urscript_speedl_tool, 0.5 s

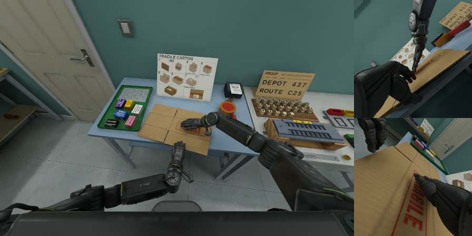R 104 677 420, 0 100 0, -90 0 44, 25, tips 47 87 62, 22 120 81, 4 129 85, -15 122 82, -34 103 71. L 29 648 283, 11 81 58, -15 59 -79, 34, tips 12 -16 104, 18 -63 105, 3 -63 105, -10 -63 102, -23 -65 92. Base. Head 0 52. Camera 1529, 0 79 61, 100 0 0

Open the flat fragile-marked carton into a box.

speedl(in_tool([0.000, 0.000, 0.000, 0.00, 0.00, 0.00]), a=5) # right
rq_move(224) # right
set_thumb([0.000, 0.000, 0.000]) # right
set_index([0.000, 0.000, 0.000]) # right
set_middle([-0.002, 0.001, 0.000]) # right
set_ring([0.000, 0.000, 0.000]) # right
set_little([0.000, 0.000, 0.000]) # right
speedl(in_tool([-0.028, -0.022, 0.037, 0.00, 0.11, 0.15]), a=5) # left
rq_move(145) # left
set_thumb([0.000, 0.000, 0.000]) # left
set_index([0.000, 0.000, 0.000]) # left
set_middle([0.000, 0.000, 0.000]) # left
set_ring([0.000, 0.000, 0.000]) # left
set_little([0.000, 0.000, 0.000]) # left
set_base([0.000, 0.000, 0.000])
set_head([0.00, 0.00])
